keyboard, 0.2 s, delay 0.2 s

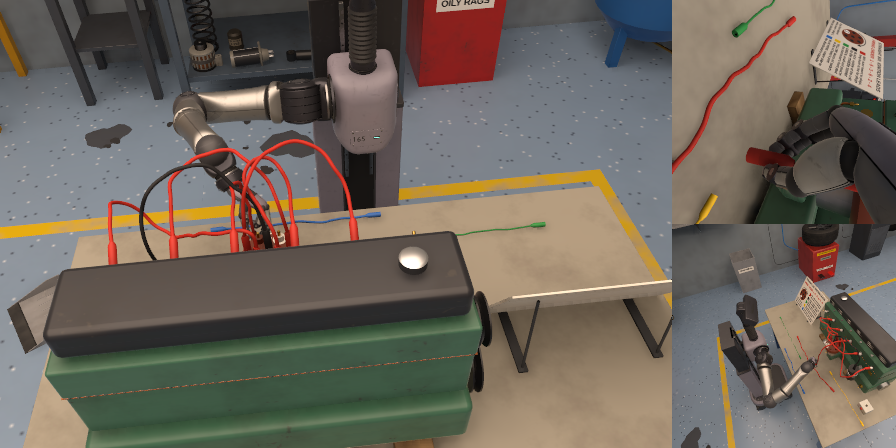R -221 971 904, -12 83 -54, 99 5 -15, 9, tips 11 32 104, 17 54 106, 5 53 105, -8 32 50. Base. Camera 1102, -3 72 69, 100 4 0

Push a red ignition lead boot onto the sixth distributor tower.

> d6 r42 s13 k1 l1 x9
